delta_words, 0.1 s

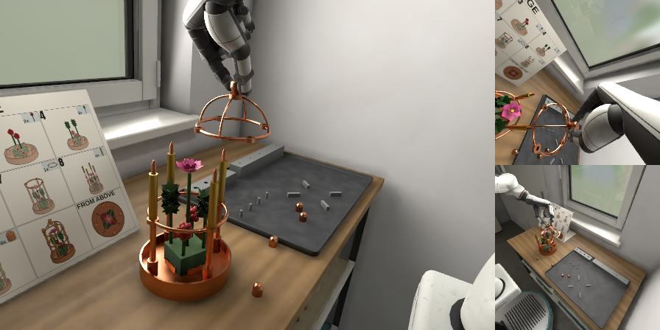R -12 87 603, 38 86 34, -64 -2 77, 6, tips 21 46 176, 23 83 178, 9 64 90, -14 61 80, -31 60 72. Base. Camera 412, 4 36 93, 99 -11 0

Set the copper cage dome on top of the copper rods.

R left 29 up 9 near 46 tipnear 1 ccw 5 close 6t503518495i503483494m500500500r500500500l500500500 B500500500
